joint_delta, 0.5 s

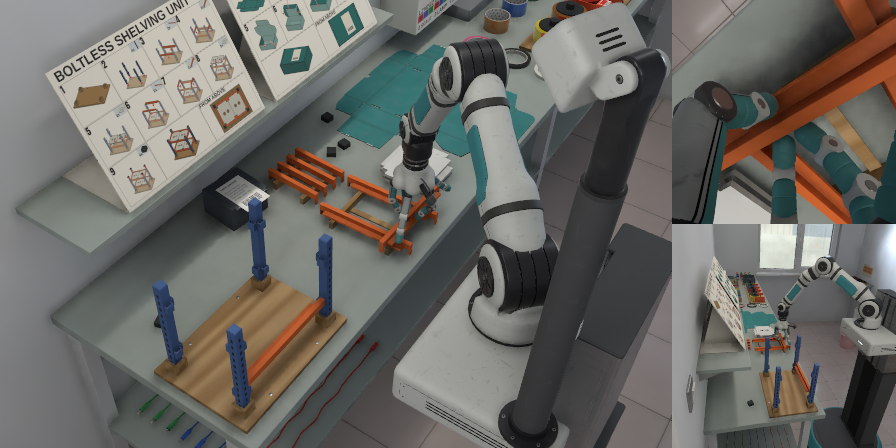R joints 43 52 94 0 33 -42, 469 -382 61, 0 0 -100, 100 -2 0, 20, tips 0 -21 147, 113 -37 129, 9 13 147, -10 14 147, -111 -36 131. Torso joints 824. Base. Camera -199 908 1417, 41 -59 -70, -82 -57 1

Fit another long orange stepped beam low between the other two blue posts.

R500500500500500500490t500500500i500500500m498496500r505492500l498499498 B500500500
